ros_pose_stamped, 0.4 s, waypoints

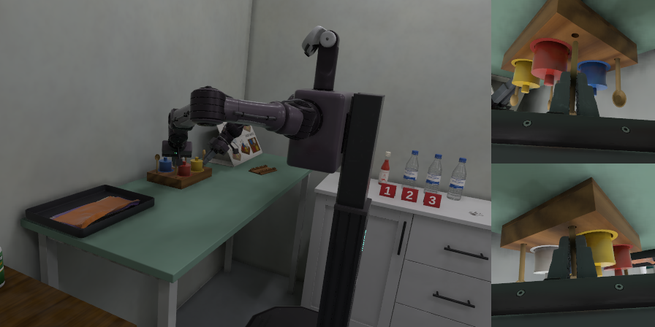R 578 -104 67, 39 59 -71, -84 55 0, 7. L 582 118 109, 40 -58 -71, 82 57 0, 7. Base. Camera -221 1312 489, 37 -89 -25, -91 -40 8
right_pose: {position: {x: 0.5782, y: -0.1044, z: 0.0673}, orientation: {x: -0.440, y: 0.813, z: 0.181, w: 0.335}}
right_gripper: {position: 0.0066}
left_pose: {position: {x: 0.5815, y: 0.1178, z: 0.1087}, orientation: {x: 0.427, y: 0.820, z: -0.178, w: 0.338}}
left_gripper: {position: 0.0066}
base: {forward: 0.0000, left: 0.0000, turn_left: 0.000}

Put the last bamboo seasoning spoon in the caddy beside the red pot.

right_gripper: {position: 0.0000}
left_pose: {position: {x: 0.5807, y: 0.1168, z: 0.1048}, orientation: {x: 0.427, y: 0.820, z: -0.178, w: 0.338}}
left_gripper: {position: 0.0000}
